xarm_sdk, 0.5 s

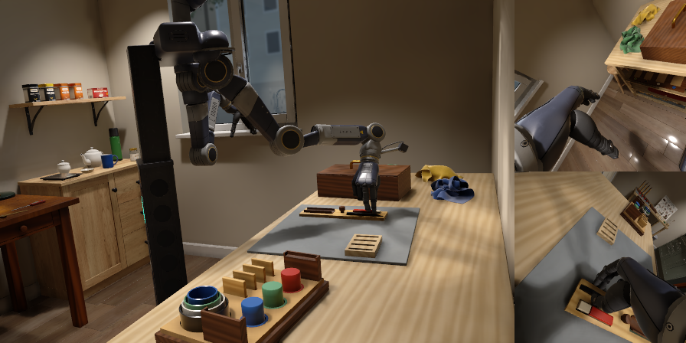R 510 -357 50, 5 4 -100, -72 -69 -7, 16, tips 15 31 125, 24 62 126, 7 62 125, -10 41 63, -22 40 56. L 306 334 264, 0 0 -100, -97 -25 0, 96, tips 15 12 123, 21 -106 124, 4 -106 125, -13 -107 122, -28 -104 102. Base. Camera -220 -1501 432, 29 94 -18, 95 -31 -9
right.set_servo_cartesian([509.9, -357.0, 50.2, -176.2, -0.1, -46.2])
right.set_gripper_position(141)
right.move_thumb(15.4, 31.3, 124.8)
right.move_index(23.8, 62.4, 125.6)
right.move_middle(6.7, 62.0, 125.4)
right.move_ring(-10.3, 41.3, 62.9)
right.move_little(-22.0, 39.9, 56.3)
left.set_servo_cartesian([306.2, 334.2, 264.2, 179.9, 0.0, -75.7])
left.set_gripper_position(850)
left.move_thumb(15.0, 12.0, 123.1)
left.move_index(21.1, -105.7, 124.2)
left.move_middle(4.0, -106.2, 125.3)
left.move_ring(-12.6, -106.9, 121.5)
left.move_little(-28.2, -104.4, 102.2)
base.move(0.0, 0.0, 0.0)

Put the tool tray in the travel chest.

right.set_servo_cartesian([509.9, -356.9, 50.2, -176.2, -0.1, -46.2])
right.set_gripper_position(547)
right.move_thumb(15.1, -10.9, 123.8)
right.move_index(17.8, 104.5, 124.8)
right.move_middle(5.5, 43.2, 78.9)
right.move_ring(-10.2, 40.4, 66.3)
right.move_little(-20.8, 39.7, 58.2)
left.set_servo_cartesian([306.3, 334.3, 264.1, 179.9, 0.1, -75.7])
